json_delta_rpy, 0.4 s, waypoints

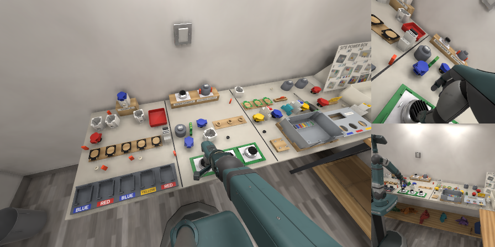R 91 416 82, 0 0 -100, 11 99 0, 33, tips 15 14 124, 16 80 126, 6 44 74. Base. Head 76 55. Camera -43 243 633, 14 56 -82, 97 -24 0

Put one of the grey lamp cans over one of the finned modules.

{"arm": {"position": {"x": -28.0, "y": 73.6, "z": 31.6}, "rotation": {"roll": 0.0, "pitch": -0.1, "yaw": 4.1}, "grip": 0.31, "thumb": {"thumb_x": 0.0, "thumb_y": 2.0, "thumb_z": -0.1}, "index": {"index_x": 0.0, "index_y": -2.0, "index_z": -0.2}, "middle": {"middle_x": 0.2, "middle_y": 0.0, "middle_z": 0.0}}, "base": {"forward": 0.1, "left": 0.0, "turn_left": 0.0}}
